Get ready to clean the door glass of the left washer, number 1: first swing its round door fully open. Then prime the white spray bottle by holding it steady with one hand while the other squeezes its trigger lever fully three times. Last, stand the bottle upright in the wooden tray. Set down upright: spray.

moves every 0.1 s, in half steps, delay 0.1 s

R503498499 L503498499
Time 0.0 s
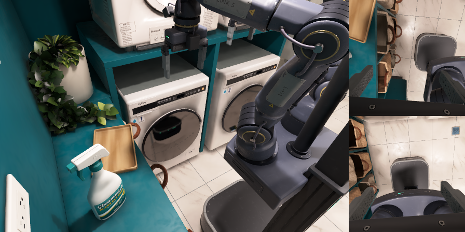C541 R569582466500600500586500551110e645534451 L508578390500600500586500551110e572533348

R503502499 L503502499
R503514499e500514500 L503514499e500514500
R503528499e500532500 L501528498e500532500
R501542498e500544500 L501542498e500544500
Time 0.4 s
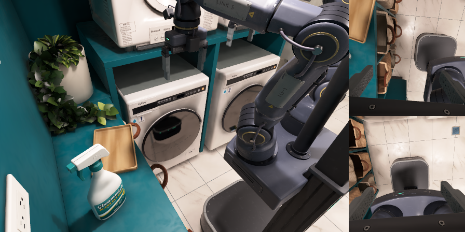C541 R569585466500600500586500551110e645535451 L508581390500600500586500551110e572534348

R501550498e502542501 L501550498e503544499
R502552497e503542499 L504550498e503544499
R503546499e503542499 L503546499e501542498
R503540499e500542500 L503540499e500542500
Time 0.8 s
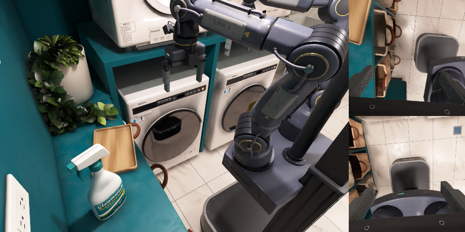C541 R569595466500600500586500551110e645544451 L508591390500600500586500551110e572544348

R503538499e500542500 L503538499e500542500
R503540499e500542500 L503540499e500542500
R503540499e500542500 L503540499e500542500
R503540499e500542500 L501540498e500542500
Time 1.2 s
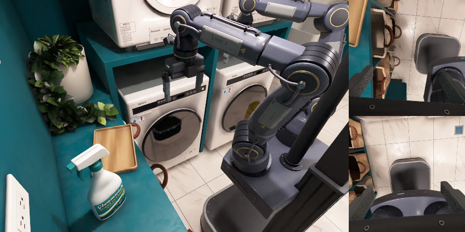C541 R569604466500600500586500551110e645553451 L508601390500600500586500551110e572553348

R501538498e500542500 L501538498e500542500
R502536497e500542500 L503534499e500542500
R503526499e498540499 L503526499e500540500
R503512499e498524499 Le500524500
